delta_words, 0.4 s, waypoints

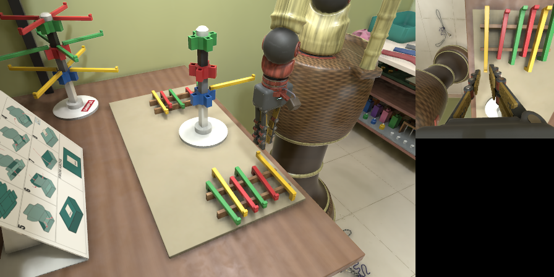R 168 517 651, -1 100 1, -87 0 -49, 22. Base. Camera 634, 0 62 78, 100 0 0

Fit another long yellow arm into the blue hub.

R right 5 down 23 near 16 cw 4 B500500500
